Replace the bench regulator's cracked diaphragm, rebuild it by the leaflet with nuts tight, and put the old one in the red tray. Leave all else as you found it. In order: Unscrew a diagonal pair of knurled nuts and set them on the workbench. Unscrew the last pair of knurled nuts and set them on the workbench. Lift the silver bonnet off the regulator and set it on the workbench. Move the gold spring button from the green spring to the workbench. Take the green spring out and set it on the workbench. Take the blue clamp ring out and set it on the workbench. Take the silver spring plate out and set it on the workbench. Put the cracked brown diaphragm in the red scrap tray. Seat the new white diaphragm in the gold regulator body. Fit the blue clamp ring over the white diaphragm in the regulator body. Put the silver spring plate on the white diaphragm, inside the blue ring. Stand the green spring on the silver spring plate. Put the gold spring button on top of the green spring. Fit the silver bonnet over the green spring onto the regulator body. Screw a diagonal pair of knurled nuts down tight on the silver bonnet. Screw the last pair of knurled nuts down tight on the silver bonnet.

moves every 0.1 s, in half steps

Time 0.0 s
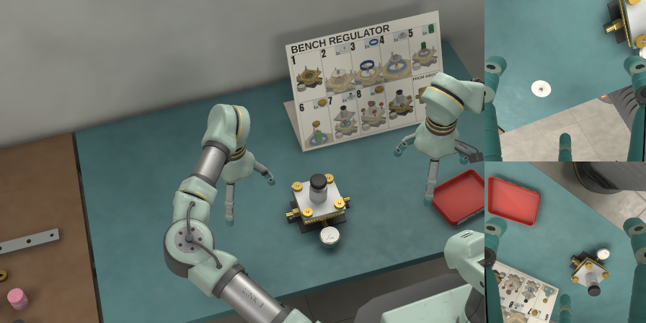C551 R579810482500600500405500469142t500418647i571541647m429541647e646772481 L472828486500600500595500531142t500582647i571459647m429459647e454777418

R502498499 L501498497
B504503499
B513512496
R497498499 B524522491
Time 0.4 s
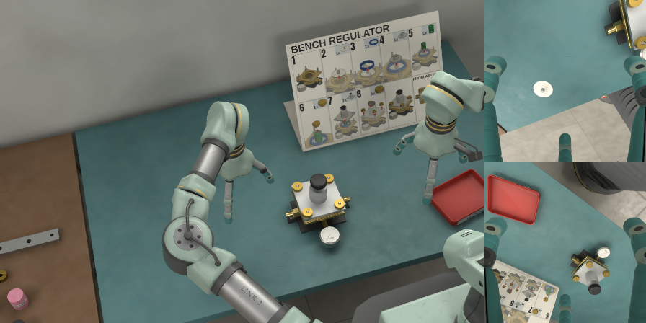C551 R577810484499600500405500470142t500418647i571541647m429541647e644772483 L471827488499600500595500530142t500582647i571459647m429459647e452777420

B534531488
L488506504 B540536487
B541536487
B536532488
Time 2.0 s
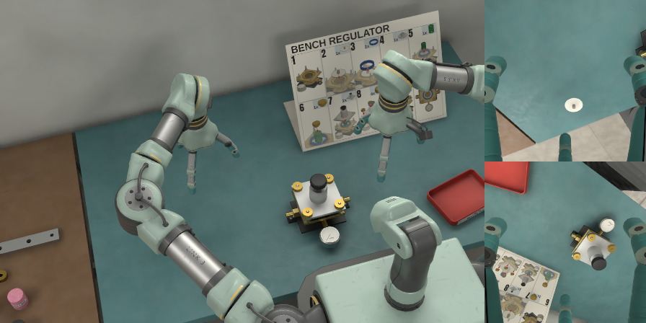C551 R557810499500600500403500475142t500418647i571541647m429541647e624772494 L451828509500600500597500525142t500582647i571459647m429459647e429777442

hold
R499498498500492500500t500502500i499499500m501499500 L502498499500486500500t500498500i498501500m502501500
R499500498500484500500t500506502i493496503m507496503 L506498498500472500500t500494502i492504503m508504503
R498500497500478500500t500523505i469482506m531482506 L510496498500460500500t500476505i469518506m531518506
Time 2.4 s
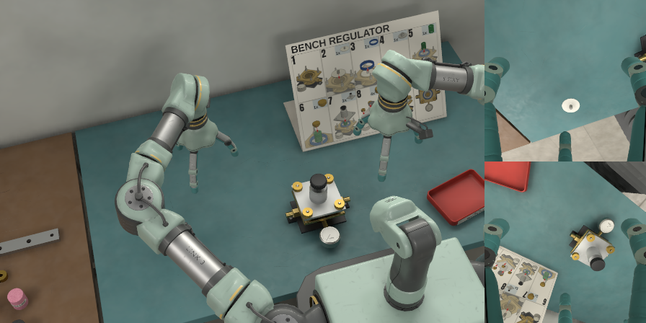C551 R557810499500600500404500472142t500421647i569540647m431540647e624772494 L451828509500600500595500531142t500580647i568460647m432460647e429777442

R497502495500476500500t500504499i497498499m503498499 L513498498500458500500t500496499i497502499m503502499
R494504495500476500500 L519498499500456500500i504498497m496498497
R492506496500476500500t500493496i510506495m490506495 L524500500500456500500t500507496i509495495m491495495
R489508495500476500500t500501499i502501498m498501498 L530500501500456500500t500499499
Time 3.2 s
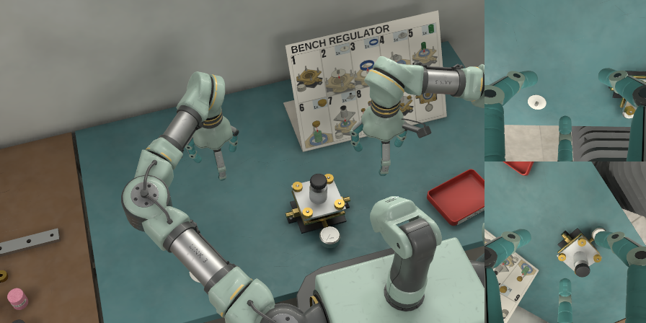C551 R553814499501600500416500445094t500442647i546527649m454527649e621772495 L460828510500600500567500574089t500557648i544475648m456475648e432780446

R478518493501476502500t500489499 L553502502500456500500t500508498i513492498m487492498
R475520493501476502500t500497500i505503499m495503499 L554504501500456500500t500505499i509495499m491495499
R475522493500476500500t500504500i497498500m503498500 L554504501500456500500t500504499i507496499m493496499
R473524492500476500500t500509500i492495501m508495501 L554504501500456500500
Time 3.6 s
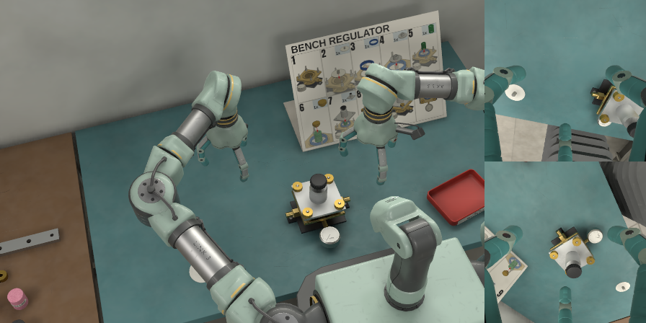C551 R549818498500600500424500434108t500437647i553531647m447531647e618774497 L469829511500600500547500588105t500561646i552470647m448470647e435781449

R473524492500474500500t500521499i476486499m524486499 L554504501500456500500t500496500i497502499m503502499
R471524493500474500500t500503500i497498500m503498500 L554504501500456500500t500487500i489506500m511506500
R473526492500474500500i501501499m499501499 L554504501500456500500t500494500i498501500m502501500
R473526492500476500500t500494500 L554504501500456500500t500492500i490506500m510506500e531522527
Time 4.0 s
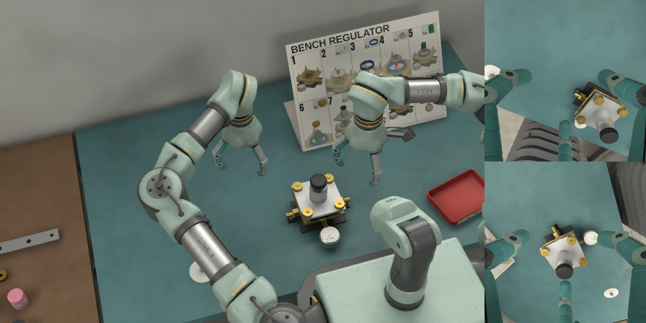C551 R544822497500600500435500424091t500444647i545526647m455526647e613776498 L477830511500600500524500597089t500552646i546473647m454473647e439783453

R474528494501476502500t500501500i500500499m500500499 L553506500500454500500t500480497i473516494m527516494e532524529
R474526494501476502500t500505500 L553506500502454499500t500501500i499501500m501501500
R474526494501476502500t500506500i492495500m508495500 L555506498502456499500t500503501i505497501m495497501
R475526493500476500500t500523497i472484494m528484494 L555506498500456500500t500508501
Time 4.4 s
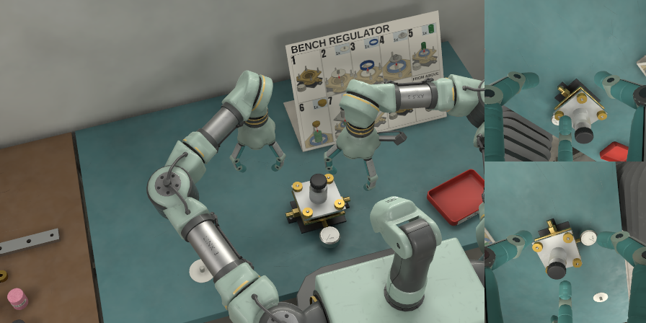C551 R540826496500600500445500416081t500450647i541524646m459524646e610778499 L486832512500600500499500600077t500548647i540477647m460477647e443787456

R475528493500476500500t500504500i496497501m504497501 L555508498500456500500t500498500i502499500m498499500
R477526494500474500500t500506499i496498500m504498500 L554508497500456500500
R479526495500474500500t500497501i509505502m491505502 L554510497500456500500t500496500i496502500m504502500
R481524494500474500500 L551510496500456500500t500494499i492504499m508504499
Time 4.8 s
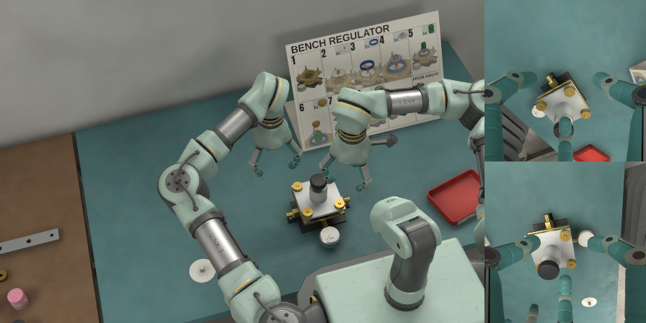C551 R536831496500600500458500409065t500458646i535520646m465520646e606780500 L494834512500600500475500597073t500544646i539478647m461478647e447789460

R482522495500476500500t500502501i501501501m499501501 L550510495500456500500t500481496i476514493m524514493
R487520495500476500500t500507499i490494499m510494499 L546510493500454500500t500499500i498501500m502501500
R488518496501476502500t500503500i497498500m503498500 L543510492500456500500t500485497i483510495m517510495
R489518495501476502500t500509498i490494498m510494498 L539510493500456500500t500503502i507496503m493496503
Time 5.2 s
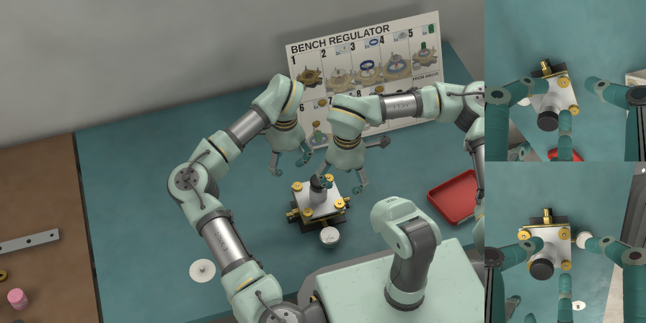C551 R534835495500600500470500405056t500462646i531518646m469518646e604782500 L501836511500600500451500587040t500531644i523486644m477486644e452792463

R492516496501476502500t500522493i477486490m523486490 L534510493500456500500t500500502i503498502m497498502
R493514497500476500500t500504499i495497499m505497499 L529510492500456500500i507496503m493496503
R495510496500474500500t500511497i485492495m515492495 L523508491500454500500t500498501i500500501m500500501
R498508497500474500500t500492504i511506505m489506505 L519506492502456499500t500489497i486508496m514508496e512514506
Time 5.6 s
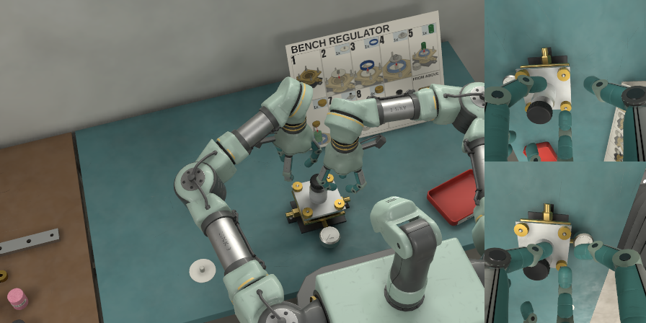C551 R533837495500600500484500401024t500476643i516509642m484509642e603783500 L506837510500600500431500573049t500533647i528484647m472484647e455795465

R498506497500474500500t500497503i505503504m495503504 L513506491502456499500t500496500i497502500m503502500e504506502
R501504497500476500500t500497502i503502503m497502503 L510504493500456500500t500498500i499501500m501501500
R501502497500478500500t500512496i485491494m515491494 L505502494500458500500t500486495i485509493m515509493
R501502497500484500500t500504499i495497498m505497498 L504500495500468500500t500498500i500500501m500500501
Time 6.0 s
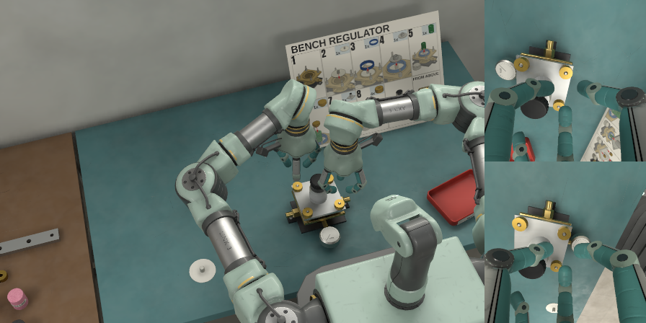C551 R533838495500600500497500400020t500478644i514508643m486508643e602783500 L507838510500600500416500554023t500521644i516491643m484491643e456796465

Rt500498502i505503502m495503502 Lt500489496i487508494m513508494
Rt500494503i510506504m490506504 Lt500507503i508495504m492495504
Li507496503
hold
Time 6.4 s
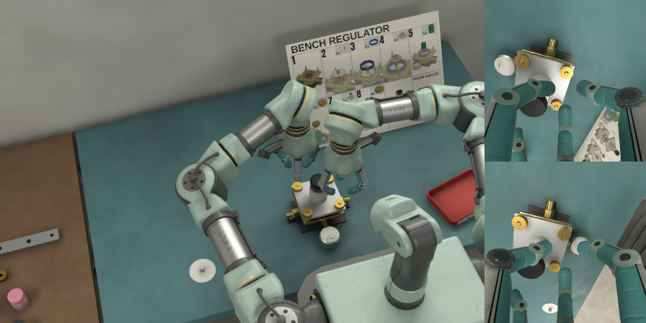C551 R533839495500600500499500400036t500473647i522513646m478513646e602783500 L508838509500600500413500550033t500526646i521488646m479488646e456797465

Lm496498501
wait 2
R501496497 L501496497
R501494494
hold
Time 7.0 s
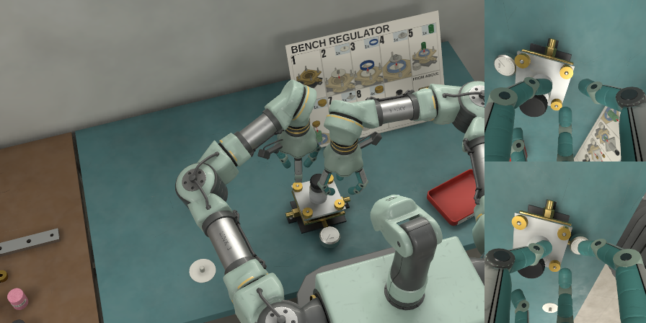C551 R533838495500600500499500400037t500473647i523513646m477513646e602783500 L508838509500600500413500550038t500527647i523487647m477487646e456797465

hold
R501498497
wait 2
R500512500500510500500 L499510498500512500500
R498528501503522501500 L500526500500524500500
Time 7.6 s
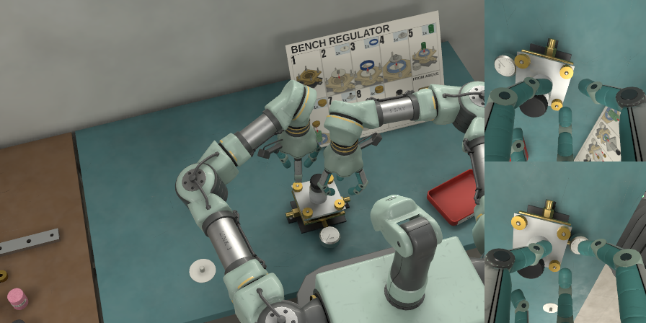C551 R533839495500600500497500400037t500473647i523513646m477513646e602783500 L508839509500600500415500552038t500527647i523487647m477487646e456797465

R498554504502532499500 L498554501500534500500
R497574502502536499500 L498574501500538500500
R500582500500538500500 L499582498500538500500
R501578497501538502500 L501578497500538500500
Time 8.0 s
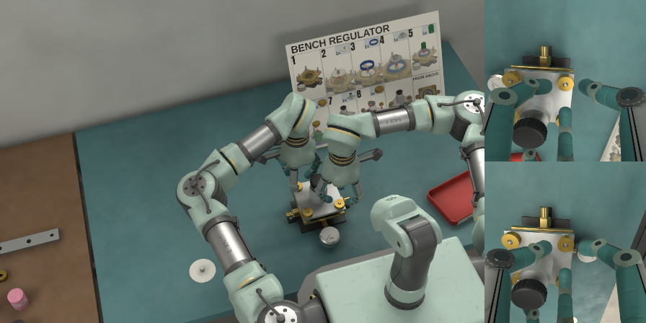C551 R532851496500600500478500403037t500473647i523513646m477513646e602791501 L507850510500600500427500568038t500527647i523487647m477487646e455802465

R501558497501538502500 L501558497501538502500
R501540497501536502500 L501540497501536502500
R501520497500526500500 L501520497500528500500
hold
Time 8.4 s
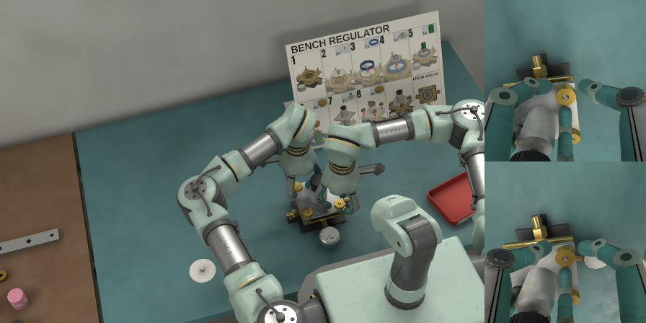C551 R532857495500600500460500408037t500473647i523513646m477513646e602798502 L507857510500600500441500581037t500527647i523487647m477487646e455806464

R502502499500506500500 L501502497500506500500
hold
hold
Rm499500501
R502500499499502498500t500505500i496498500m506496501 L499500498500502500500t500495500i496502500m504501500
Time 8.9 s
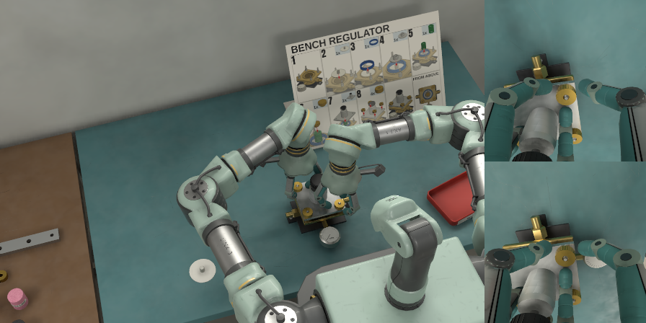C551 R532857495499600500459500409037t500473647i523513646m478514646e602798502 L507857510500600500442500582037t500527647i523487646m477487646e455806464

R502498499499508498500m507495501 L500498500500508500500
R502498499499514498500t500501500i496498500m503497500 L500496500500512500500t500495500i496503500m501500500
R501500497500518500500i496498500m504497500 L502496499502516499500t500495500i496503500m498499500
R501500497502490499500i496498500 L502496499502490499500t500495500i497503500
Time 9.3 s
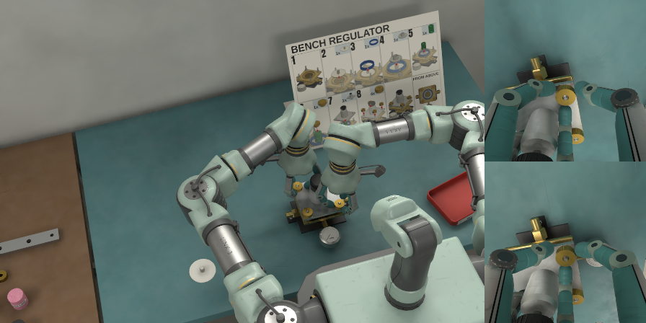C551 R532857496500600500453500412028t500475647i519511646m483510646e602799501 L507857510500600500447500585029t500521647i518489646m479488646e455806464

R501498497502440499500t500504499i497498499m503498499 L501496497503440501500t500499500i499501500m501501500
R501498497502392499500t500510496i491495495m509495495e493478500 L501496497500392500500t500495498i494504497m509505498
R501498497500362500500t500516494i486491492m515492492 L501498497500364500500t500491496i488507494m515508495e509522503
R493500497500360500500t500518493i486492492m520492490 L501498497500366500500t500489495i487507493m514508494e507512503
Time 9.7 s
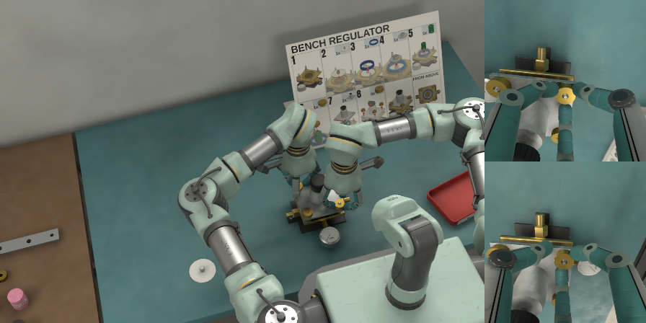C551 R534857496501600500492500400026t500475647i511506643m475506646e603796501 L508857510500600500416500554020t500519646i516492646m485491645e455808464

R486500497501376502500i491495495 L499498496500384500500t500488494i485506493m511506495
R477500492501424502500t500515494i498499499m527493491 L497498495500436500500t500493497i492502497m504502498e505494504
R472500488502488503500t500508496i507504504m525498495 L498498494501504497500t500499500i500499500m498498501
R469500483502552503500t500500499i515508507m518504499 L498498494501570497500t500501500i501498500m497497501
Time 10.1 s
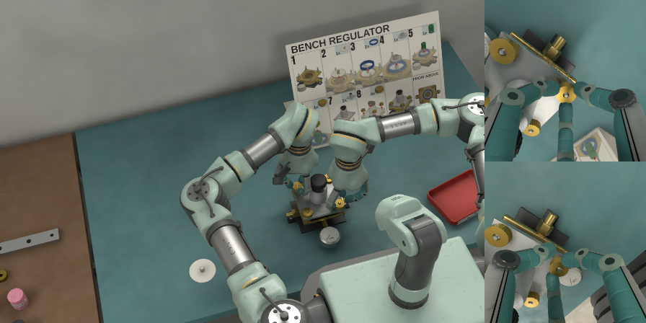C551 R537857497502600499532498405025t500478647i504502639m464501646e604792501 L508857510499600500401499512020t500520647i517493646m486493644e455808464

R469500483503598505500t500498500i516509508m514507501 L498498494499614498500t500502500i502497500m496497501
R472500488504622502500t500501500i510506505m512505501 L498498497500638500500t500499499i501499500m499499500
R477500494502636503500t500507498i497499500m512507499 L496498498500648500500m501500499
R485500496502592503500t500513495i487493494m514501495 L497496499500602500500t500498499i499499500m499499501
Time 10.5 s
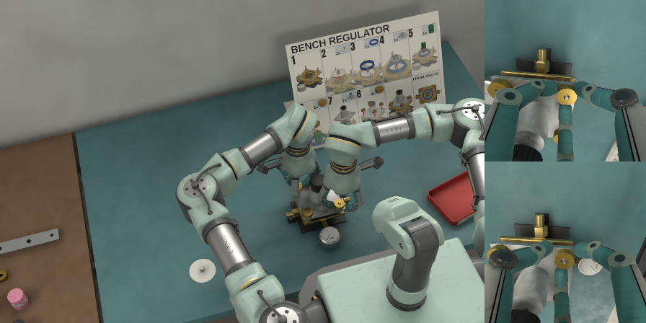C551 R533857496501600500471500404030t500474648i517510646m478508646e602797502 L507857510500600500430499571024t500521646i518491646m483490645e454803464

R493500497499508503500t500520492i481489490m517495492 L499496498500512500500t500493497i492502497m506503498
R498496497501424502500 L501496497500428500500t500489495i486506494m513507494e506526501
R496496498501372502500t500515493m510495495 L501496497502376499500t500489496m514507494
R492496498499350503500m513495494 L499498496502356499500t500491497i491504496m509506496
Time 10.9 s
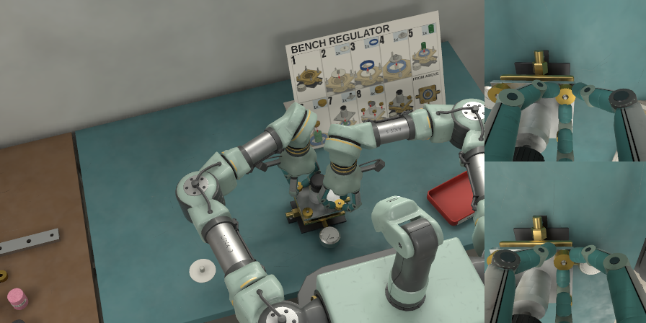C551 R534857495502600500482500402022t500479647i509507644m478509645e602796501 L507857510499600500422499563019t500518646i515493644m485491645e454804464

R484496499501342504500i490492493 L499496498502348499500t500490496i489504495m509506495
R479496498501390504500t500513494i495497496m517494494 L498498497499396498500t500494497i494502497m504503497
R472496495503476505500t500507497i506504503m514496497 L499498498499486498500t500499499i500499500m500499500
R466496490503558505500t500499500i517510508m505496501 L498498497499572498500t500500499i501498500m498498500
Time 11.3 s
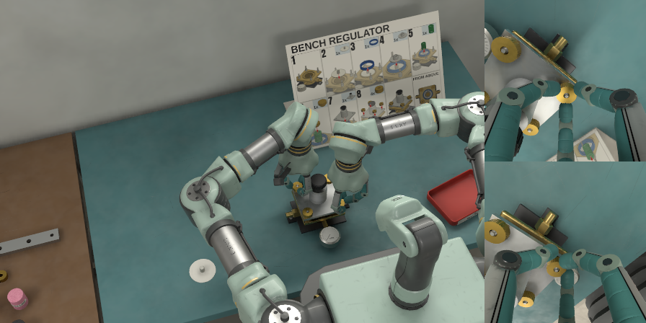C551 R537858497502600500538499407013t500482645i502501638m482516644e603792501 L508857510499600500400499508021t500521646i517494645m485492644e455808464

R466496487503610505500t500494501i518511508m499497502 L497498495502624499500t500500499
R470496492502634506500t500496501i512507505m498496502 L497498495502644499500t500498499i499500499m500499500
R476496497502642506500i505503502m497495502 L496498498500650500500i499501500
Rt500502500i498499500m497491500 L497498499499600498500t500499500i500498501m499500501
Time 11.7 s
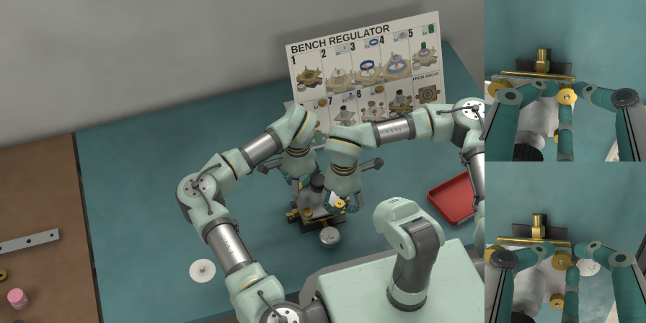C551 R533857495502600500473500404030t500476647i518511646m488521645e602797502 L507857510500600501430499572023t500520646i517493644m483491645e454802464

R491498504502510503500t500509497i490494496m501485497 L500498500499512498500t500495498i493501498m507504497e508504504
R498498501501426502500t500515494i484491492m510488493 L502498499500428500500t500490496i487505494m514507493
R499496498501374502500t500515493i484490491m513491492 L501498497500376500500
R494496499499352503500 L499496496500356500500t500494497i491503496m508506496
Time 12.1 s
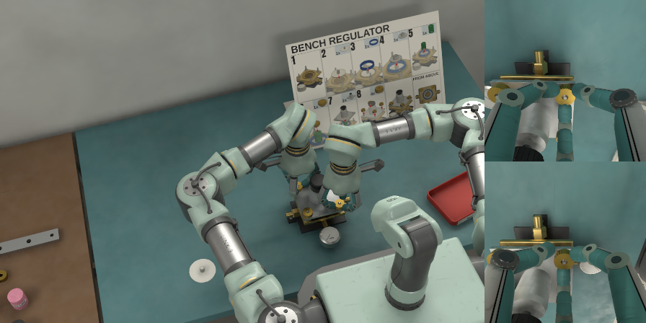C551 R534857495501600500483500402022t500477647i510507643m479508645e602796501 L507857510500600500422500563019t500518645i516493644m485491644e454804464

R487496499499344503500i491494494 L498496497502350499500t500493497i489503495m508506496
R479498498502388503500t500513494i496497497m521494493 Lt500496498i494501498m504503498
R471498493503474505500t500507497i506503504m520499497 L499498498502486499500t500499500i500499500m500499500
R466496487505556504500t500499500i515508508m516505501 L498498497499572498500t500500499i501498500m498498500
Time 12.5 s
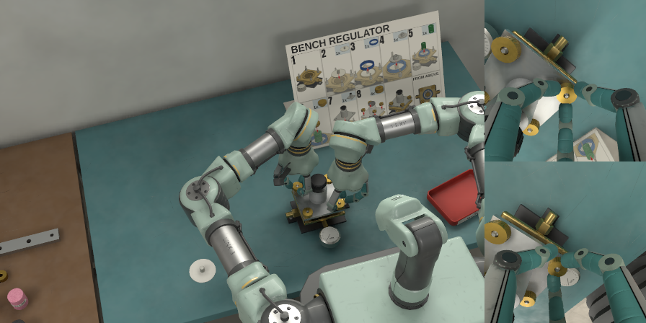C551 R535857497500600499539499408018t500484644i505502640m471503645e603791501 L508857510499600500400499508021t500521646i517495645m486492644e454808464

R480500489503614501500t500492502i515510507m508506501e492542503 L498498497499624498500t500499499e502474503
R495500493501638502500t500494502i507508504m501504501 L501498497500644500500t500498500i499501500m501500500
R502502496501648502500t500498501i501506502m501504501 L505496497500650500500m504501499
R503498498500600500500t500502500i496500499m503501500 L503496498500602500500t500503501i501497501m500498501
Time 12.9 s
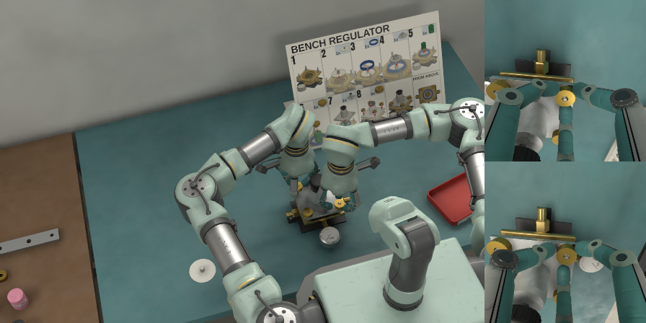C551 R532857495500600500473500404029t500478646i521511647m481509646e602797502 L507857510500600500430500571022t500519645i517493645m482490645e454803464

R503498498500512500500t500507497i489495495m510496496 L501496497500512500500t500499499i496500499m504502499
R501498497500428500500t500512495i482490491m516491492 L498498497500428500500t500492496i489504495m510506495
R499498498500376500500t500513494i483490491m515491491 L499498498500376500500t500488495i485507493m514508493
R499496498500356500500t500509496i488492494m512494494 L501498497500356500500t500493498i490504496m508505496e507540500
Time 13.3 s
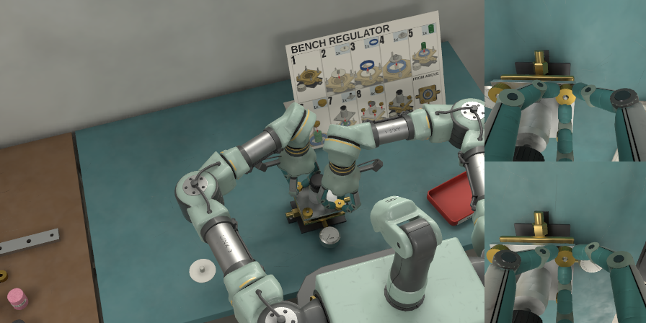C551 R532857495500600500485500401019t500482645i515509645m485508645e602796502 L507857510500600500422500563019t500518645i515493645m485490645e454803464

R499496498500350500500t500509496m513494494 L501496497500350500500t500493497i490504495m509506495
R499496498500398500500t500505498i494496497m506497497 L501498497500398500500t500497499i495502498m504504498
R500496500500486500500t500500499i499500500m500499500 L501498497500486500500t500500499i499500500m500501500
R500496500500572500500t500498500i501501500m499500500 L501498497500572500500t500502500i501499500m499500500
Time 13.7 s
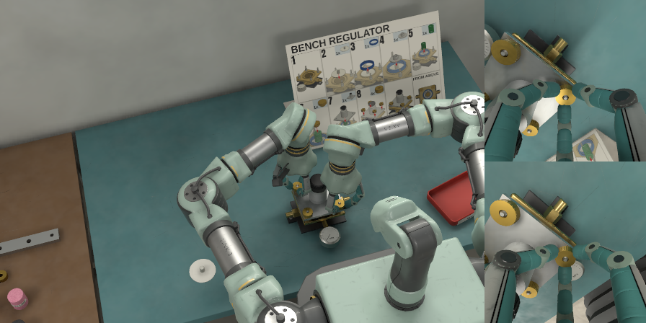C551 R532857495500600500543500410020t500482645i516510646m485508645e602792501 L507857510500600500400500508020t500519645i516493645m484490645e455808464

R501498497500624500500m499500500 L499498498501624502500m499500500
R501498497500644500500t500501500i498499499m501499499 L499498498500644500500t500498500i499500500m502500500e499468503
R501498497500650500500 L501496497500650500500t500502501i500498501m500500501
R501498497500602500500t500497501i501500500m500501500 L501496497500602500500t500497499i493503498m506504498
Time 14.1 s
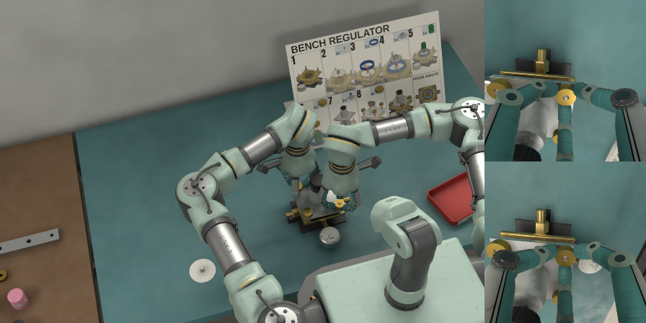C551 R532857496500600500474500404022t500481645i517510646m484509645e602797502 L507857510500600500430500571023t500520645i517491646m483490646e454802464

R501498497500514500500t500502499i494497497m505497498 L501496497500514500500t500491496i487507493m512508493
R501498497500428500500t500508497i487493494m512493495 L501498497500428500500t500488495i485509491m515509491
R501498497500376500500t500511495i484491492m515491492 L500496500502376499500t500492496i489507494m512506494
R500498500500356500500 L502496499502354499500
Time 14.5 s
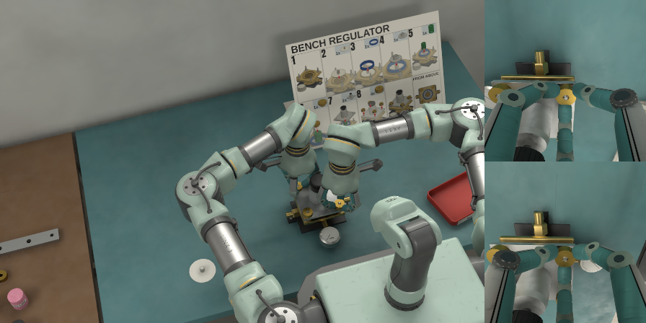C551 R532857495500600500485500401019t500482645i515509645m485507645e602796501 L507857510500600500422500563019t500518645i515493645m485491645e454803464

R500496500500350500500t500508497i488492494m513494494 L501496497502350499500t500492496i487505493e511544502
R500496500500398500500t500504498i494496497m507497497 L501496497500398500500t500496498i493503497m506504497
R499496498501486502500t500499500i500501500m501500500 L499496498500486500500t500500501i499500500m500501500
R499498498501572502500t500498500i501501500m499500500 L499496498500572500500t500502500i501499500m499500500
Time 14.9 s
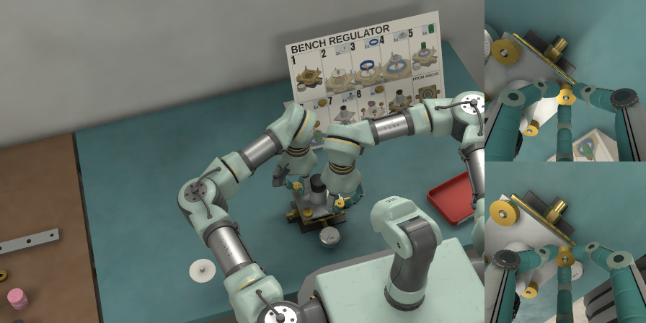C551 R532857495500600500543500410020t500482645i516510645m484508645e602791501 L508857510500600500400500508020t500519645i515493645m485490645e455808464

R499498498501624502500 L499496498500624500500i501499500m499500500
R502498499500644500500t500501500i498499499m501498499e499546503 L501498497500644500500t500499499i499501499m501500499
R501498497500650500500t500502500 L501498497500650500500
R501498497500602500500t500497502i501500501m499502501 L501498497500602500500t500503502i500499501m499500501
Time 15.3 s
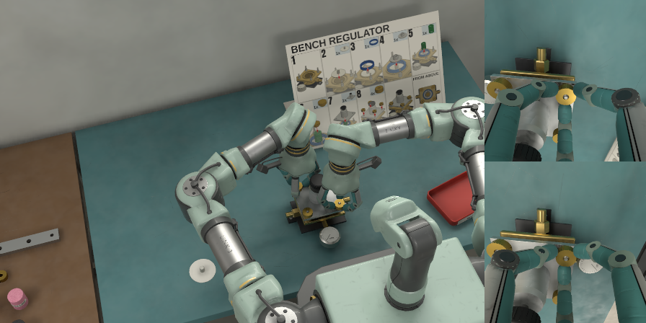C551 R532857496500600500474500404022t500481645i517510645m484508645e602797502 L507857510500600500430500571022t500520645i516491645m484490645e454802464

R501498497500514500500t500501500i494497498m505498498 L499496498500514500500t500498500i494503498m505504498
R501498497500428500500t500507497i487494494m512494494 L501498497500428500500t500492497i488506494m512507494
R501498497502376499500t500511494i484491491m516491491 L501498497500376500500t500489495i485508492m514508492e509536503
R500496500502362499500t500507496i488492493m512494494 L502498499500362500500t500494497i489504495m510507495
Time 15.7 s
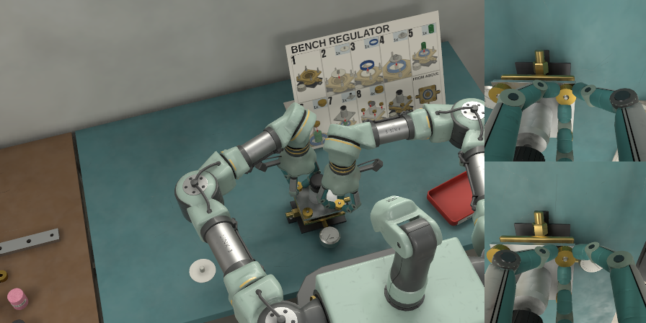C551 R532857495500600500485500401019t500482645i515509645m485507645e602796502 L507857510500600500422500563019t500518645i515493645m485490645e454803464

R499496498500368500500t500507497m513495494 L500496500500366500500
R499496498500396500500t500508496i486492492m515494492 L499496498500394500500t500493497i487505494m511509494
R500496500500434500500 L499496498501434502500t500491496i485505492m513509492
Lt500493497i486504493m511509494
